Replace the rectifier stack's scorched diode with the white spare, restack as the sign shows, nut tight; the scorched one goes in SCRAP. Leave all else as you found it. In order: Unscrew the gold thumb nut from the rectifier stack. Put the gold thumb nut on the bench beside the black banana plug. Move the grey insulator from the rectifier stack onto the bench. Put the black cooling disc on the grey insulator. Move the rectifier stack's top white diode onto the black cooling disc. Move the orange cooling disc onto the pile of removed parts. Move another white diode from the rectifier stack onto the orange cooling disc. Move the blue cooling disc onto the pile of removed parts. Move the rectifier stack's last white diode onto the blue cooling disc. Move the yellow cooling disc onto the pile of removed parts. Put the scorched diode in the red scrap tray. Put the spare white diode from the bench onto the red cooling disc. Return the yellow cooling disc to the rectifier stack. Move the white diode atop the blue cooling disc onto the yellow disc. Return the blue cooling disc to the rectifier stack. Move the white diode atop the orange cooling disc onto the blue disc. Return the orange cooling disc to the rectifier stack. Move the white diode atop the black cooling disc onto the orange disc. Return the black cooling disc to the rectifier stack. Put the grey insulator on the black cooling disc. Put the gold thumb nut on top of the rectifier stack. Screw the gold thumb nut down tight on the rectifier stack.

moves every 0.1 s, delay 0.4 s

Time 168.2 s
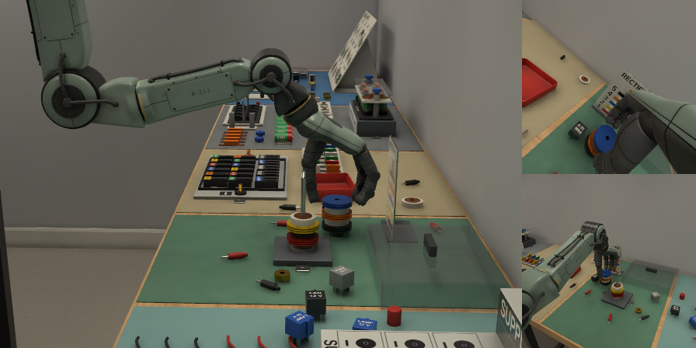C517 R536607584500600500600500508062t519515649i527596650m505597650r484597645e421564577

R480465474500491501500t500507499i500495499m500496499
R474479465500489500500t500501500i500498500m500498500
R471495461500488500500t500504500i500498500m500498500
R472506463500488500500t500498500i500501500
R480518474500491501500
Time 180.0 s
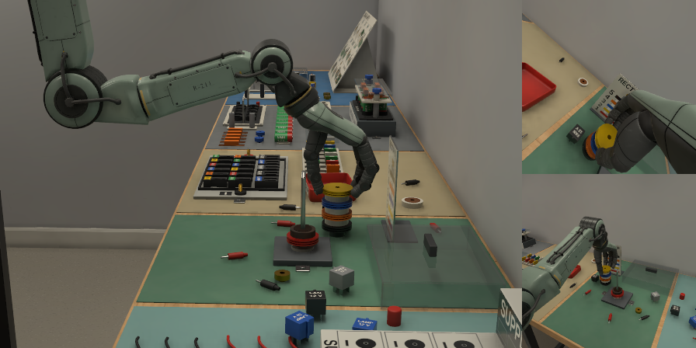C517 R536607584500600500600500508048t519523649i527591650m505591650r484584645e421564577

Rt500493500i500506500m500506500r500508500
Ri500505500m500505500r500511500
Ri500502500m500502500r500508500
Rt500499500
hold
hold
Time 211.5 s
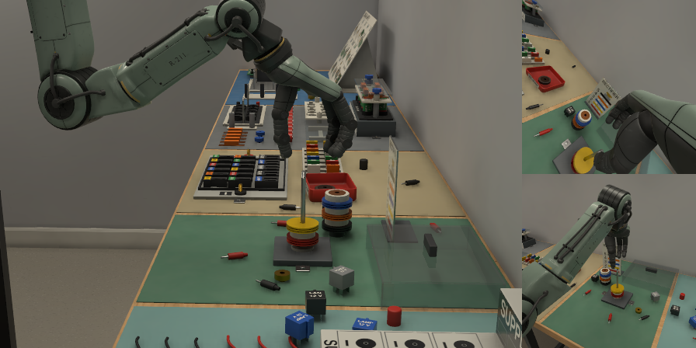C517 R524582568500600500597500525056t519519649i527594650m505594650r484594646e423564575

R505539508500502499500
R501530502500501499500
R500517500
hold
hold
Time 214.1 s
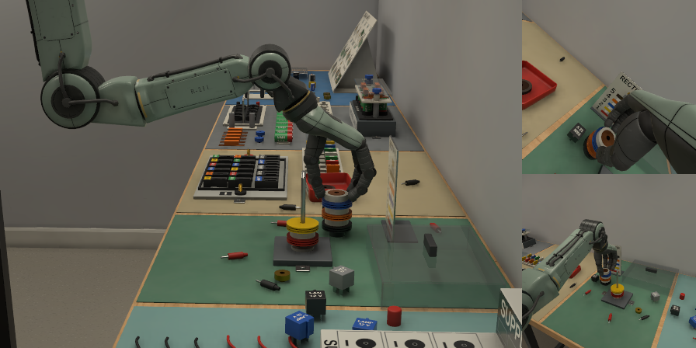C517 R536609584501600500600499508037t520529648i527584650m505585649r484580646e420564577

hold
hold
R500490500
R499479500
R499465498
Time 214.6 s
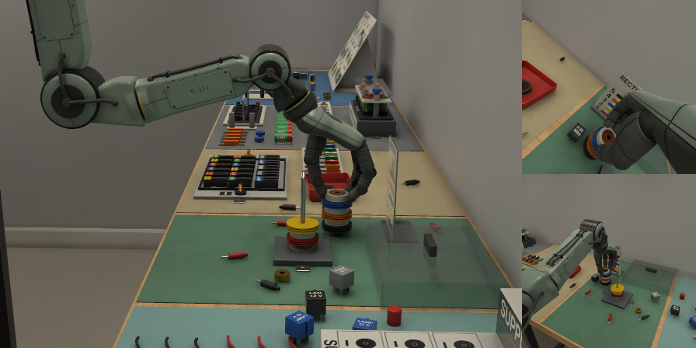C517 R536609584501600500600499508034t520530648i528583650m505584649r484579646e420564577

R496455495500498500500
R492451489500496500500
R487455482500494501500
R480467473500491501500
R473482464500489501500
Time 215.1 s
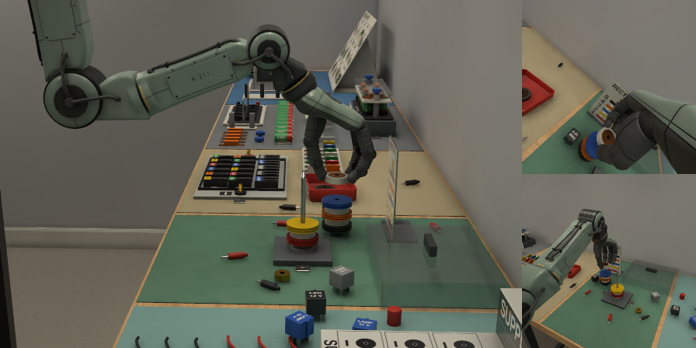C517 R535595583502600500600498509034t520530648i528583650m505584650r484579646e422564577

R470497461500488501500
R472507463500489501500
R481514475500492501500
R491518487
R498512496
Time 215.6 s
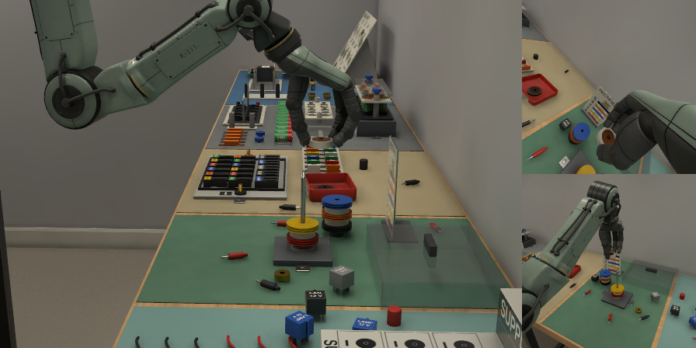C517 R524581567502600500596498526034t520530648i528583650m505584650r484579646e422564575

hold
hold
R499500500500499500500
hold
hold
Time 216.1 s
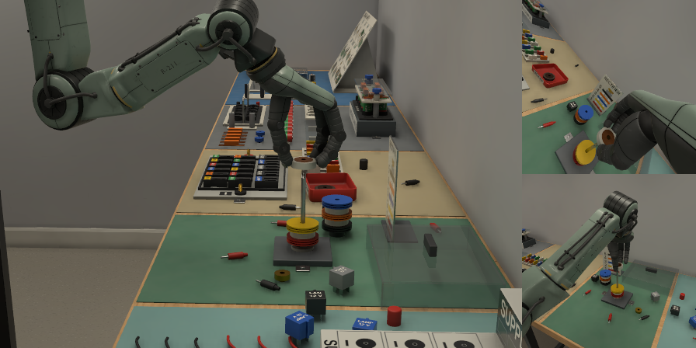C517 R519587560501600501594499533034t520530648i528583650m505584650r484579646e418565575

R501503500499500502500
R502507500498500504500
R502508501
R501508501
R500508500
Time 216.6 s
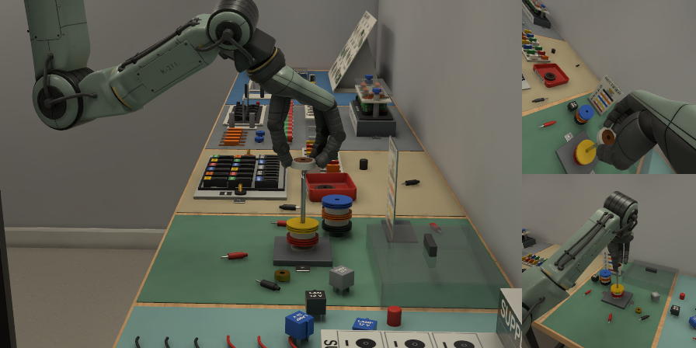C517 R518587560500600500594500534034t520530648i528583650m505584650r484579646e419565575

R500507500
R500504500
hold
hold
hold
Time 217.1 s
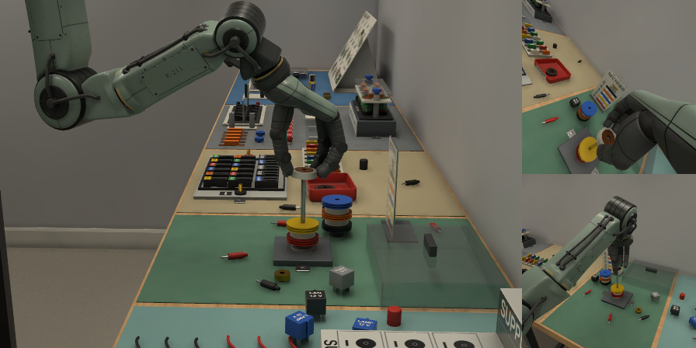C517 R519592560497600499594503534034t520530648i528583650m505584650r484579646e419565575

R499508500501500497500
R498517499501500495500
R498525499
R499529500
R500530500
R500527500
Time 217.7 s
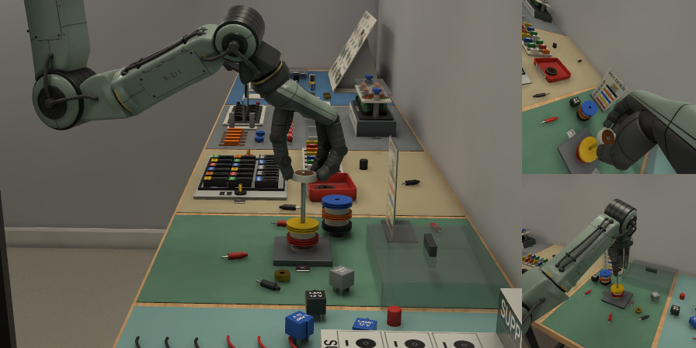C517 R519593560499600499594501534034t520530648i528582650m505584649r484579646e417565575

R500520500
R499512500t500512497i499493498m500495498
R500505500t500504499i500498499m500498499
Rt500499500i500501500m500501500
R500500500r500501500
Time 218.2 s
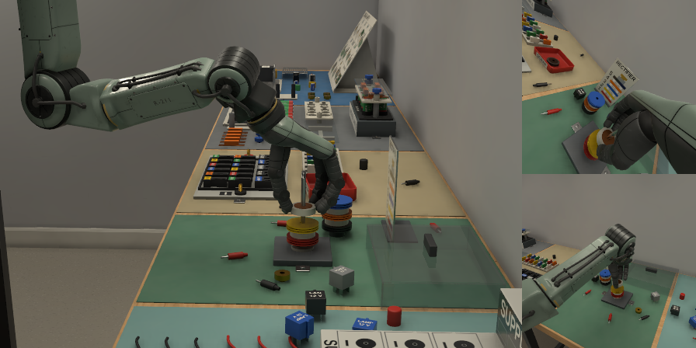C517 R519610560501600500594499534034t520530648i528582650m505584649r484579646e412565577

Rt500499500i500501500m500501500r500502500
Ri500501500m500501500
Rt500497500i500503500m500503500r500504500
Rt500496500i500504500m500504500r500504500
Rm500503500
Rm500501500r500505500
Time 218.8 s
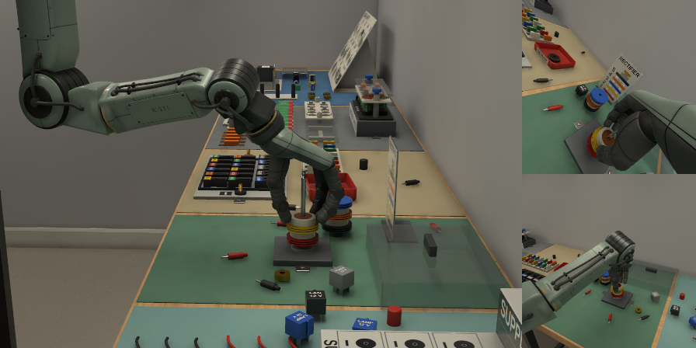C517 R519612560502600500594498534038t520528648i528584650m505586650r484580646e412565577

Rr500506500
Rt499499500
Ri499500500r500502500
hold
hold
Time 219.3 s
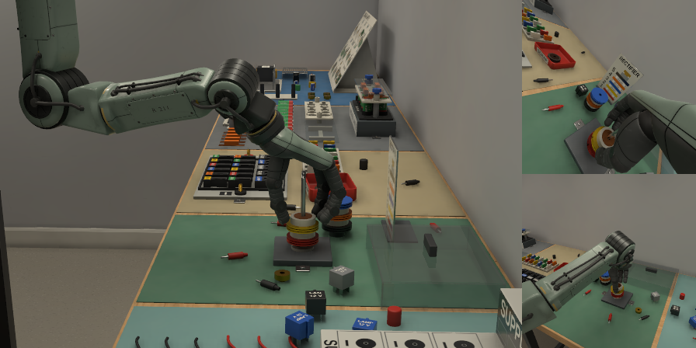C517 R519612560502600500594499534045t520524648i528588650m505589650r484586646e412565577

R500488500t500496500i500504500m500504500r500504500
R500475500t500492500i500508500m500507500r500507500
R500465500t500490500i500510500m500510500r500510500
R500459500
R500457500
R501460501501501500500
